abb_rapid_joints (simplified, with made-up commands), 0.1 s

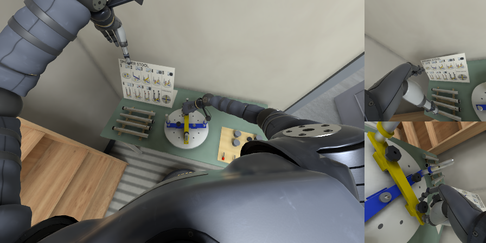R joints 29 40 -57 74 87 -35 -88, 532 -208 87, 37 -4 -93, 10 100 0, 16, tips 2 25 124, 30 68 125, 7 45 69, -10 40 63, -22 41 56. L joints 87 17 -67 91 52 -97 63, 603 24 539, 0 0 -100, -100 0 0, 96, tips 15 12 123, 21 -106 124, 4 -106 125, -13 -107 122, -28 -104 102. Torso joints 845. Base. Head -20 62. Camera 111 -22 820, 44 -16 -88, -34 -94 0
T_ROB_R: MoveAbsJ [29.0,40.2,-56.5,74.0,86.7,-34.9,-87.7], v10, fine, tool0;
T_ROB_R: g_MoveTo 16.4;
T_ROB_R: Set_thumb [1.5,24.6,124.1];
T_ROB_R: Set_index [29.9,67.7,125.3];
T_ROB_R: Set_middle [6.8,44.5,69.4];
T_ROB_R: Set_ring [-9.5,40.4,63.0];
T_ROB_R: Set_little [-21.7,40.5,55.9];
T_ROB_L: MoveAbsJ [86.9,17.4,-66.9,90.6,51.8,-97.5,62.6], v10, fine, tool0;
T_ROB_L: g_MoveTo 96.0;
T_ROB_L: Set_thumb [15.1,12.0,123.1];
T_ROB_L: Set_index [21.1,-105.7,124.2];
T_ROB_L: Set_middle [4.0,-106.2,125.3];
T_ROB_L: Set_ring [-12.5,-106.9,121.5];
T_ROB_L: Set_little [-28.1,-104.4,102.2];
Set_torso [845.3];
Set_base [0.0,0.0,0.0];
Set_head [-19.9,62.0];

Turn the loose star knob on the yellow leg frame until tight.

T_ROB_R: g_MoveTo 1.4;
T_ROB_R: Set_thumb [2.5,36.6,124.1];
T_ROB_R: Set_index [29.9,55.7,124.3];
T_ROB_R: Set_middle [6.8,44.5,68.6];
T_ROB_R: Set_ring [-9.5,40.4,63.1];
T_ROB_R: Set_little [-21.3,40.6,55.2];
Set_head [-19.8,61.9];
